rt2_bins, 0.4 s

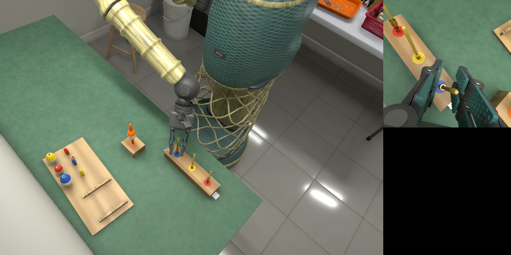R 621 164 902, 41 31 -86, 58 -81 -1, 25. Base. Camera 1005 439 1735, -48 -30 -82, -67 73 13

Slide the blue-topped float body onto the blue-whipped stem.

0 128 127 189 128 128 128 199 128 128 128
